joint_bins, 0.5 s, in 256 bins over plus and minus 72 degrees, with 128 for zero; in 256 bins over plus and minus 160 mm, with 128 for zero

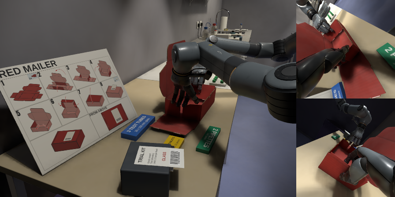R joints 29 46 -25 91 100 -73 -64, 557 -158 52, 1 27 -96, 6 96 27, 12, tips 17 26 123, 25 60 123, 6 49 73, -13 41 61. L joints 44 49 -49 105 70 -69 -36, 571 119 65, 18 24 -95, -8 97 23, 0, tips 66 -95 80, 27 -81 105, 6 -84 111, -16 -79 106. Torso joints 689. Base. Camera 355 867 404, 39 -85 -36, -91 -41 -1

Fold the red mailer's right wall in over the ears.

142 131 107 139 99 122 157 0 129 131 126 128 124 125 128 129 128 128 129 127 128 128 128 128 128 128 128 0 128 128 128 128 128 128 128 128 128 128 128 128 128 128 128 128
